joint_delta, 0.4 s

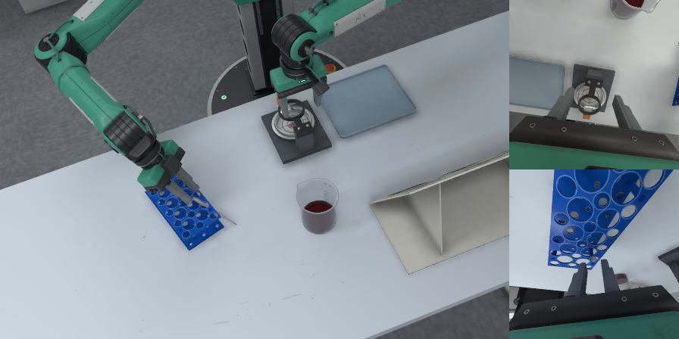R joints 69 59 -63 88 -86 69 -30, 690 -360 838, 33 43 -84, -80 60 -1, 24. L joints 102 7 -93 78 102 -91 76, 605 -67 927, -1 1 -100, 10 -100 -1, 66. Torso joints 482. Camera 1474 -258 1962, -58 4 -82, 24 96 -12

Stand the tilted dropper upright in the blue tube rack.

R485481492490482476507500
